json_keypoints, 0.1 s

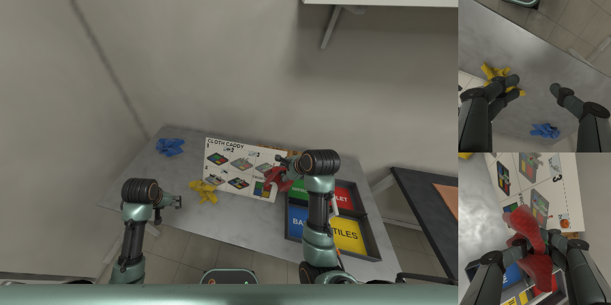R 494 -225 1092, 48 8 -87, 82 -39 42, 0, tips 0 -8 145, 12 9 146, -12 9 146. L 383 248 997, 21 0 -98, -17 98 -3, 44, tips 0 31 145, 12 -30 147, -12 -30 146. Base. Head 0 49. Camera 130 -2 1620, 66 0 -75, 0 -100 0
{"right": {"points": [436.3, -233.8, 1196.2, 486.1, -220.7, 1087.3, 502.5, -228.5, 1095.7], "thumb": [0.0, -7.7, 145.0], "index": [11.5, 8.7, 146.4], "middle": [-11.5, 9.3, 146.3]}, "left": {"points": [357.9, 247.6, 1114.4, 377.6, 279.5, 996.0, 388.5, 216.5, 998.1], "thumb": [0.0, 31.2, 145.4], "index": [11.5, -30.0, 146.5], "middle": [-11.5, -29.8, 146.5]}, "base": [0.0, 0.0, 0.000], "head": [0.000, 0.849]}

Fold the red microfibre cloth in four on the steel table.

{"right": {"points": [436.6, -233.0, 1196.2, 486.3, -220.0, 1087.3, 502.7, -227.8, 1095.7], "thumb": [0.0, 11.8, 133.7], "index": [11.5, -7.6, 139.1], "middle": [-11.5, -6.7, 138.8]}, "left": {"points": [358.2, 248.5, 1114.2, 377.8, 280.2, 995.7, 388.8, 217.1, 998.0], "thumb": [0.0, 31.5, 145.3], "index": [11.5, -30.1, 146.5], "middle": [-11.5, -30.0, 146.4]}, "base": [-13.3, -59.1, -0.013]}
